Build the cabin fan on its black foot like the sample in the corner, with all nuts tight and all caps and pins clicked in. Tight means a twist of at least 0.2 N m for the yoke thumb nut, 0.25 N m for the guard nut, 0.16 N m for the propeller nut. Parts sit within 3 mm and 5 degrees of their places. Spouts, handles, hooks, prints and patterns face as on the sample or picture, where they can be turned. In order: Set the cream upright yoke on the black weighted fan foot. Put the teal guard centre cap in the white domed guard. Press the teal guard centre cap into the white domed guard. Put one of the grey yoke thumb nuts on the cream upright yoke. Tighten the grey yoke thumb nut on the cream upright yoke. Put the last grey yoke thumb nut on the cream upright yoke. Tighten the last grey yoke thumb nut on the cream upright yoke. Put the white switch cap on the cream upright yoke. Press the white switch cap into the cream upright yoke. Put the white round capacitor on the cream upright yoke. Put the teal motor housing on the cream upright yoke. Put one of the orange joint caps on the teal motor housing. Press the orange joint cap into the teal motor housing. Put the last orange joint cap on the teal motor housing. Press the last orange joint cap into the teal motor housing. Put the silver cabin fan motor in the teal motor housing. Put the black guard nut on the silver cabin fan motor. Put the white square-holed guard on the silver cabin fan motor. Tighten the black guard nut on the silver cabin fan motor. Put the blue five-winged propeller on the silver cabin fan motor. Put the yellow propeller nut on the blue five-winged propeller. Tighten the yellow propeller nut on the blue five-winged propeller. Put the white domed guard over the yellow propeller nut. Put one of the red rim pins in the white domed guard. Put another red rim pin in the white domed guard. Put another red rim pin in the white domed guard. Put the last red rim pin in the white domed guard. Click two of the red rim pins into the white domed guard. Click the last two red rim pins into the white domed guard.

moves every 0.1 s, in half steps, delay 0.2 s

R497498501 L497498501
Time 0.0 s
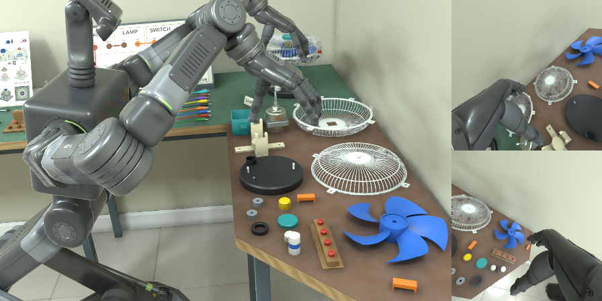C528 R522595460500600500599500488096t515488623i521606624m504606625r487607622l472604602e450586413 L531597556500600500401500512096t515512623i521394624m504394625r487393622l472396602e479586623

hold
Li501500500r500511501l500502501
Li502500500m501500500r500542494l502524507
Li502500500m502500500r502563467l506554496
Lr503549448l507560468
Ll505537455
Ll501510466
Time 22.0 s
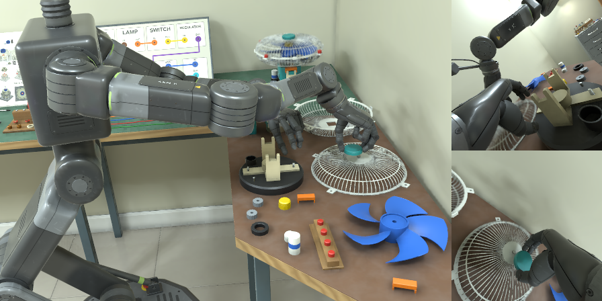C528 R578652529499600500600501501041t515515624i524571625m506571625r490543556l478541551e497594475 L535654538526579444466562571058t515490625i524416626m506417626r490460566l479461560e446630615

R500514500
hold
R498498499501500498500
hold
hold
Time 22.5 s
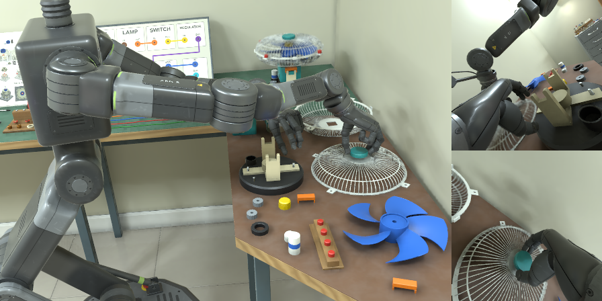C528 R581656531500600500600500502041t515515624i524571625m506571625r490543556l478541551e497595479 L534654538526579444466562571058t515490625i524416626m506417626r490460566l479461560e446630615

hold
hold
R496498498
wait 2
R497498501
hold
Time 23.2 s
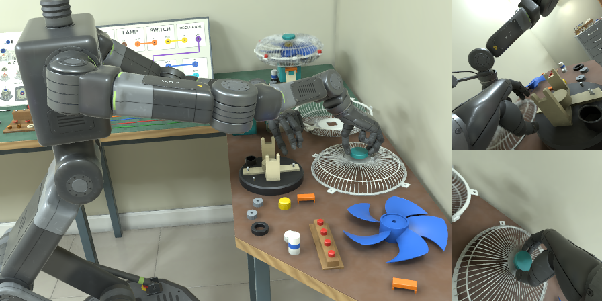C528 R581656531500600500600500502041t515515624i524571625m506571625r490543556l478541551e497595478 L534654538526579444466562571058t515490625i524416626m506417626r490460566l479461560e446630615

hold
R497498501498500499500
R498498504495500497500
R498502504
R499504502
R498508499
R498506499
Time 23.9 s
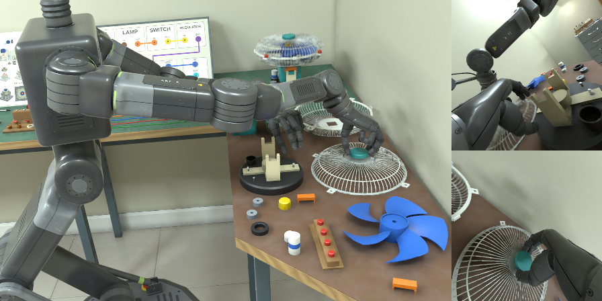C528 R581657532501600498600499502041t515515624i524571625m506571625r490543556l478541551e497596480 L534654538526579444466562571058t515490625i524416626m506417626r490460566l479461560e446630615

hold
R497498501
hold
hold
Rt501511499i499495499m500495499
Rt500504500i500498500m500498500
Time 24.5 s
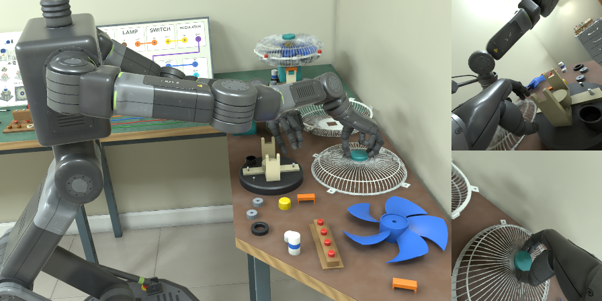C528 R581658532501600498600499502042t515514624i524571625m506571625r490543556l478541551e497596480 L534654538526579444466562571058t515490625i524416626m506417626r490460566l479461560e446630615

Rt500499500i500501500m500501500
Rt500499500i500501500m500501500
Rt500498500i500502500m500502500
Rt500498500i500502500m500502500
Rt500496500i500506500m500506500r500499501l500500501
Rt500492500i500513500m500512500r500498504
Rt500495500r500499503l501498505
Rt500499500r500499506l500499503
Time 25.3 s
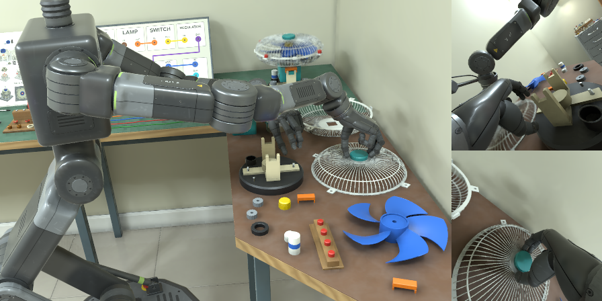C528 R581658532501600498600499502052t515510625i524577625m506577626r490542557l478541552e497596480 L534654538526579444466562571058t515490625i524416626m506417626r490460566l479461560e446630615

Rr500499505l501498504
Rm500501500r500500504l501498503
R496496498r500500502l501499503
R496488498r500500502
R496478500
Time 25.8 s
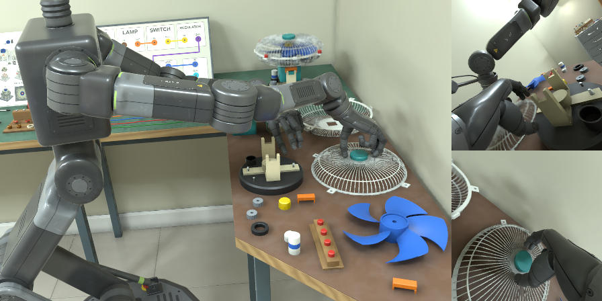C528 R581658532501600498600499502064t515507625i524586625m506586625r490541564l479538558e497596480 L534654538526579444466562571058t515490625i524416626m506417626r490460566l479461560e446630615

R476474500l500501501
R453480497502500501500
R446492497504498502500
R454504498
R471514500501500503500
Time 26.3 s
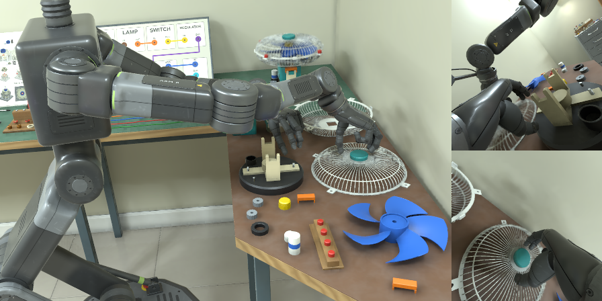C528 R575654532501600499600499502064t515507625i524586625m506586625r490541566l479539559e497594471 L534654539526579444466562571058t515490625i524416626m506417626r490460566l479461560e446630615

R488518501
R497520501
R496526498
R496534498
R496538498m501501501
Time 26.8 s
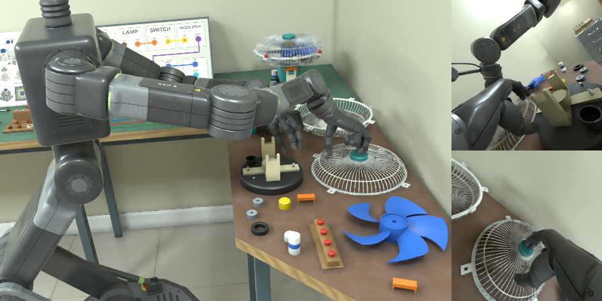C528 R571656532502600500600498502063t515507625i524585625m506586625r490541566l479539559e496596469 L534654538526579444466562571058t515490625i524416626m506417626r490460566l479461560e446630615

R495538497
Ri500503501m501502502
hold
Rm501503502
Rm502503502
